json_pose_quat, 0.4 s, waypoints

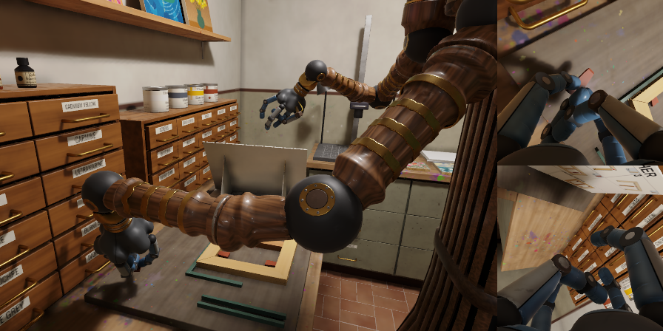R 586 -392 1207, 59 -17 -79, 76 -22 61, 6, tips 0 34 122, 35 0 179, 0 60 179, -35 0 179. L 791 303 945, 15 -44 -88, 29 -84 47, 0, tips 0 -33 118, 13 1 177, 0 4 157, -13 -1 176. Base. Camera 331 886 1423, 26 -92 -29, -96 -28 2
{"right": {"position": [0.586, -0.392, 1.207], "rotation": [0.260, 0.757, 0.566, 0.195], "gripper": 0.006, "thumb": [0.000, 0.034, 0.122], "index": [0.035, 0.000, 0.179], "middle": [0.000, 0.060, 0.179], "ring": [-0.035, 0.000, 0.179]}, "left": {"position": [0.791, 0.303, 0.945], "rotation": [0.238, 0.957, 0.160, 0.041], "gripper": 0.000, "thumb": [0.000, -0.033, 0.118], "index": [0.013, 0.001, 0.177], "middle": [0.000, 0.004, 0.157], "ring": [-0.013, -0.001, 0.176]}, "base": [0.000, 0.000, 0.000]}

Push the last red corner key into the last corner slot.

{"right": {"thumb": [0.000, 0.034, 0.121], "index": [0.035, 0.000, 0.178], "ring": [-0.035, 0.001, 0.178]}, "left": {"position": [0.761, 0.266, 0.966], "rotation": [0.213, 0.973, 0.075, 0.049], "thumb": [0.000, -0.035, 0.122], "index": [-0.003, 0.000, 0.167], "middle": [0.000, 0.015, 0.149], "ring": [0.002, 0.000, 0.166]}}
